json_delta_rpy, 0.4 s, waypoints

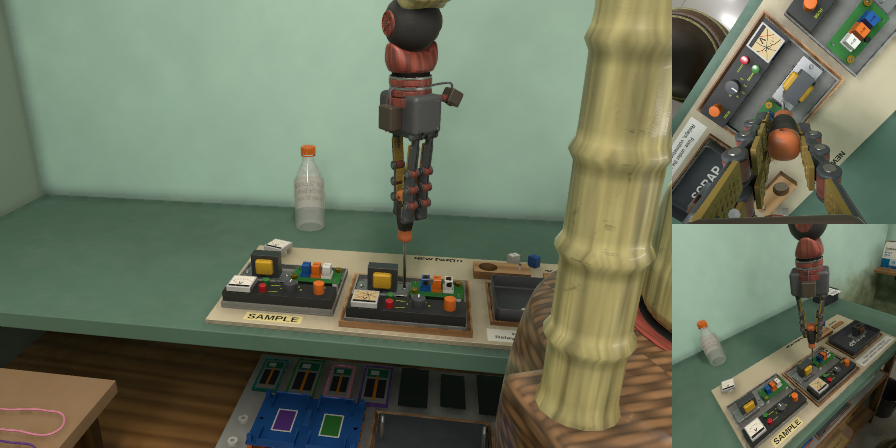R 559 101 1054, -1 -1 -100, 95 32 -1, 26. Base. Camera -277 392 1375, 91 -19 -37, -21 -98 -1

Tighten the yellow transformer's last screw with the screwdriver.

{"arm": {"position": {"x": -2.5, "y": -1.7, "z": -3.7}, "rotation": {"roll": 0.0, "pitch": -0.8, "yaw": -51.5}, "grip": 0.12}, "base": {"forward": 0.1, "left": 0.1, "turn_left": 0.0}}
